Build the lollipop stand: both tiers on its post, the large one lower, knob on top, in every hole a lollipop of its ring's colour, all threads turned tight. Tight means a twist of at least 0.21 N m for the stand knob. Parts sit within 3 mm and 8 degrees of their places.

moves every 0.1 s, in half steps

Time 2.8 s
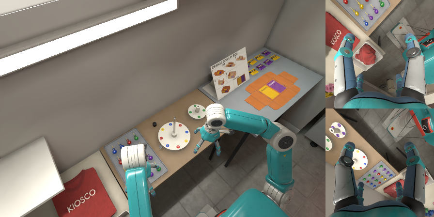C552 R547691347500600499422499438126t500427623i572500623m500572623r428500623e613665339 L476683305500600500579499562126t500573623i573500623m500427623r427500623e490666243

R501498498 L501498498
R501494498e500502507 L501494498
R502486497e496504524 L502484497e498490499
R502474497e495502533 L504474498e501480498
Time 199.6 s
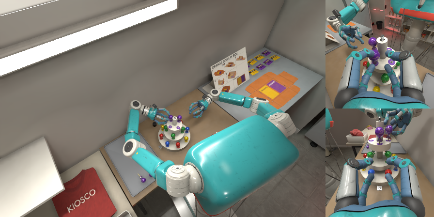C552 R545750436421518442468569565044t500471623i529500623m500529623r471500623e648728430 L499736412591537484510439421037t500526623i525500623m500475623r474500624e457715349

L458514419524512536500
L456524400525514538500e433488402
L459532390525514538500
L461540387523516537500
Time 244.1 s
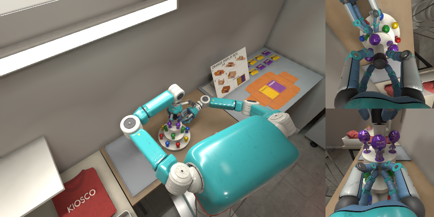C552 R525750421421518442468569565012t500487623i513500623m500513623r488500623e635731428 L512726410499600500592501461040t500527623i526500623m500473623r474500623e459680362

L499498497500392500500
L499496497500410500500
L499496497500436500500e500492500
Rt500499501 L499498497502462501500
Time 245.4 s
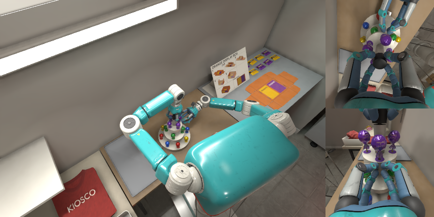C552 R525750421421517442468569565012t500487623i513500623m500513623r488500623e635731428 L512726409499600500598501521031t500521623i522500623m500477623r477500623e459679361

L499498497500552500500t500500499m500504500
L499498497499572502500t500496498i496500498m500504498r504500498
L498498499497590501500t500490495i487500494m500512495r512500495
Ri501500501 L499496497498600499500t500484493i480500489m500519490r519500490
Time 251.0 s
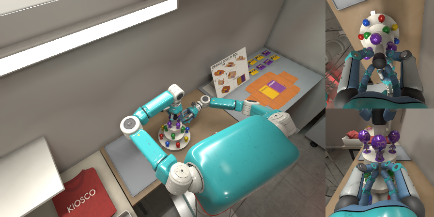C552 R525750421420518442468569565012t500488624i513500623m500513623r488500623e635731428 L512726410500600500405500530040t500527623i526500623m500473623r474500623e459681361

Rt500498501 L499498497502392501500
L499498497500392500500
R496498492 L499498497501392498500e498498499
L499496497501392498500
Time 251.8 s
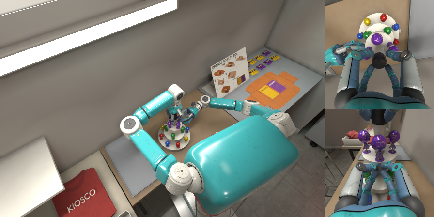C552 R525750421420518442468569565013t500487623i513500623m500513623r488500623e635731428 L512726409499600500475499403040t500527623i526500623m500473623r473500623e459681362

L501498498503394499500
Rt500498501 L501496498500392500500
L499498497500392500500
L499498497503392499500
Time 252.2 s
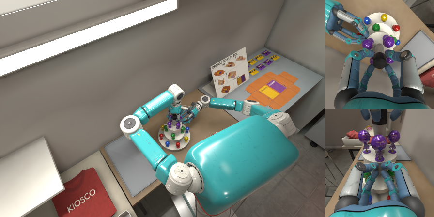C552 R525750421420518442468569565013t500487623i513500623m500513623r488500623e635731428 L512726409499600499553500415040t500527623i526500623m500473623r473500623e459680362

R496498492 L499498497503392499500
L499496497501392498500e500494500
L499496497500392500500
Rt500499501 L499498497500392500500
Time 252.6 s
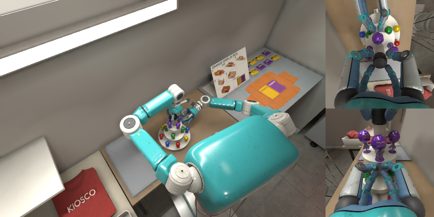C552 R525750421420518442468569565013t500487623i513500623m500513623r488500623e635731428 L512726409499600499598501480040t500527623i526500623m500473623r473500623e459679361

L499498497503398499500
L499496497503422499500
L499496497500450500500
Ri501500501 L499498497500476500500
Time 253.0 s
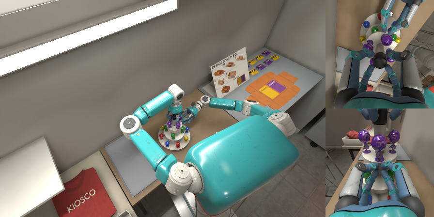C552 R525750421420517442468569565012t500487623i513500623m500513623r488500623e635731428 L512726409499600500595501530040t500527623i526500623m500473623r473500623e459680361

L501498498500492500500
Rt500499501
hold
L499498497500502500500t500495500i496500500m500506500r504500500
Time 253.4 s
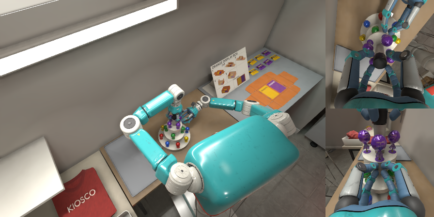C552 R525750421420517442468569565012t500487623i513500623m500513623r488500623e635731428 L512726409499600499595501532040t500527623i526500623m500473623r473500623e459680361

Rt500499501 L499498497500506500500
L499498497500512500500t500495500i496500500
L499496497500522500500t500495500i495500500m500506500r504500500
R496498492i502500501 L499496497500532500500t500497500m500506500r504500500
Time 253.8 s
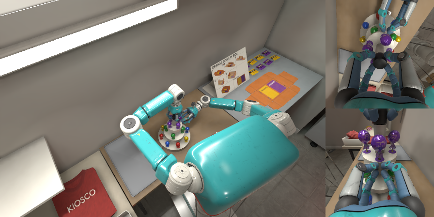C552 R525750421420517442468569565012t500487623i513500623m500513623r488500623e635731428 L512726409499600499598501520029t500522624i522500623m500479624r478500623e459680361

L499498497500544500500t500500499i495500500m500501499r504500500
L499498497500560500500t500497498i498500499m500504498r501500499
L499498497500582500500t500490496i489500495m500513494r510500496
L499498497500598500500t500484493i481500490m500521490r518500491
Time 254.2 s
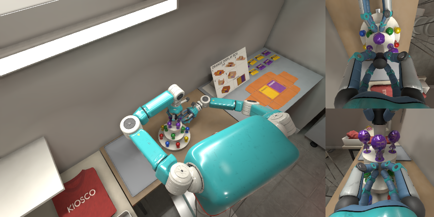C552 R525750421420517442468569565012t500487623i513500623m500513623r488500623e635731428 L512726410499600500595501468027t500521623i520500623m500480623r479500623e459680361

L499498497500602500500t500482492i477500488m500524487r522500489e500496500
L499496497500604500500i478500488
Rt500499501 L498496496499606502500
L498496496499604502500
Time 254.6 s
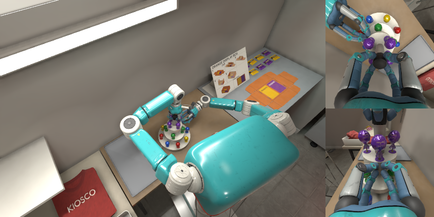C552 R525750421420517442468569565012t500487623i513500623m500513623r488500623e635731428 L512726410499600500545500411026t500520623i520500623m500481623r480500622e459680361

L498496496500604500500
L498496496498606499500
L498496496499606502500
L498496496499604502500
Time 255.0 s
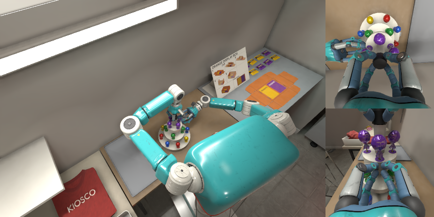C552 R525750421420517442468569565012t500487624i513500623m500513623r488500623e635731428 L512726409499600500468500405026t500520623i520500623m500481623r480500622e459681361

Rt500499500 L498496496499604502500
L497496498500604500500e500494500
Ri501500500 L497496498500604500500
L497496498499604502500
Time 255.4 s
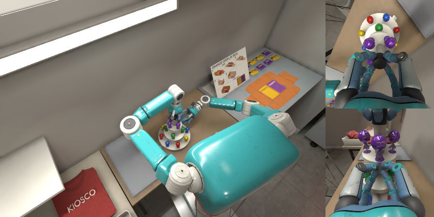C552 R525750421420517442468569565012t500487623i513500623m500513623r488500623e635731428 L512726409500600500411500455026t500520623i520500623m500481623r480500622e459681361

L497496498499606502500
L497496498500606500500
L497496498500604500500
L498496499499604502500
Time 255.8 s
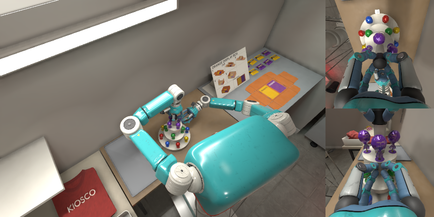C552 R525750421420517442468569565012t500487623i513500623m500513623r488500623e635731428 L512726409500600500403500523026t500520623i520500622m500481623r480500622e459681361

L498496499499604502500
L498496499500604500500
Ri501500501 L498496499500604500500
L498496499500606500500e500494500
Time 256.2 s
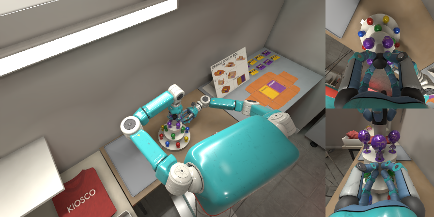C552 R525750421420518442468569565012t500487623i513500623m500513623r488500623e635731428 L512726409499600499456500590026t500520623i520500623m500481623r480500622e459682362

L498496499500606500500
L498496499500604500500
L498496499500604500500
L498496499500598500500
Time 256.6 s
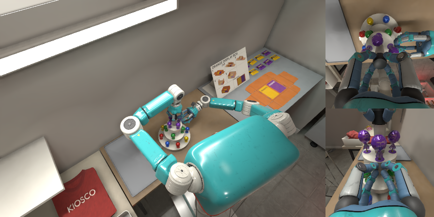C552 R525750421420518442468569565012t500487623i513500623m500513623r488500623e635731428 L512726409500600499532501595026t500520623i520500622m500481623r480500622e459682362

L499496497500576500500
L499496497500550500500
L499496497500526500500
hold
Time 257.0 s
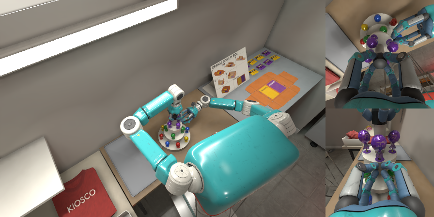C552 R525750421420517442468569565012t500487623i513500623m500513623r488500623e635731428 L512726409500600500560501580026t500520623i520500623m500481623r480500622e459682362

hold
L499496497500496500500t500488495i484500493m501517492r515500493
L499496497500488500500t500497498i495500498m500505498r505500498
L499496497502472501500t500501500i501500500m500499500r499500500
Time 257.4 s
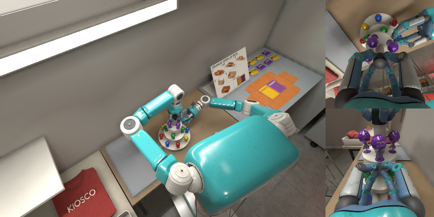C552 R525750421420517442468569565012t500487623i513500623m500513623r488500623e635731428 L512726409499600499555501584028t500521623i520500623m500480623r479500623e459682362

L499496497502452501500t500502500i502500500m500498500r498500500
L498498499500426500500t500503500i503500500m500497500r497500500
Ri500500501 L498498499501404498500t500504500i504500500m500495500r496500500e500494500
L499498497501396498500i504500500m500495500r495500500
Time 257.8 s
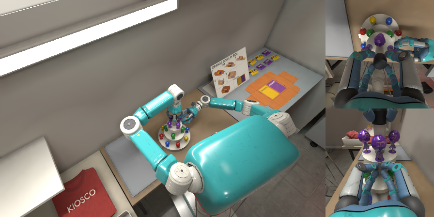C552 R525750421420518442468569565012t500487623i513500623m500513623r488500623e635731428 L512726410500600500498500600035t500525623i524500623m500476623r476500623e459681361

L501496496502394501500r497500500
L502498497500394500500i502500500
L501498498500394500500
Ri501500500 L499498497502392501500i501500500
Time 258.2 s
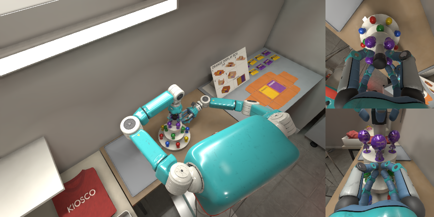C552 R525750421420518442468569565012t500487623i512500623m500513623r488500623e635731428 L512726409499600499427500568039t500526624i526500623m500473623r473500623e459681362

L499496497503392499500
L499496497501394498500e498494499
L499498497500394500500
L500498500500394500500
